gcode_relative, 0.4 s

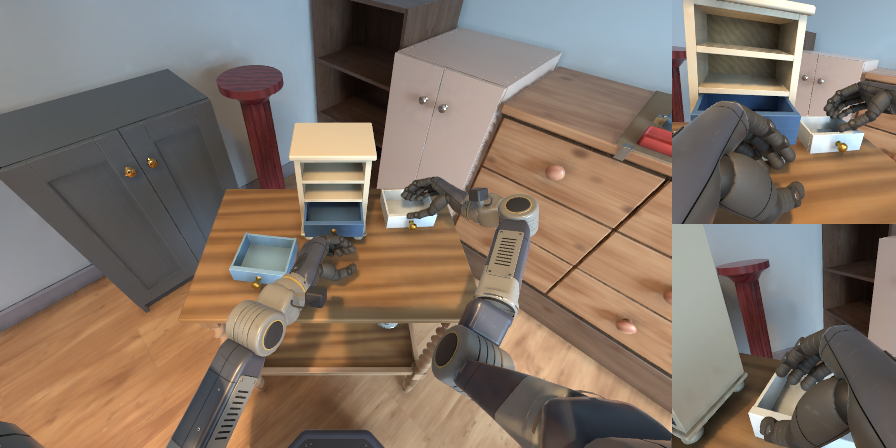R 636 -183 835, 11 75 -65, 96 8 27, 42, tips 14 18 125, 21 75 125, 4 75 125, -12 76 122, -28 77 110. L 465 -28 849, 35 -73 -59, -91 -13 -38, 21, tips 16 -29 124, 21 -64 125, 4 -65 126, -13 -65 121, -27 -67 110. Base. Head 0 48. Camera 111 0 1349, 67 0 -74, 0 -100 0

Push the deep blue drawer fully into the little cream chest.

T1 G91 G1 X0.0 Y0.0 Z0.0 A0.0 B0.0 C0.0 S41.8
T2 G91 G1 X44.0 Y0.2 Z0.1 A0.0 B0.0 C0.0 S21.1
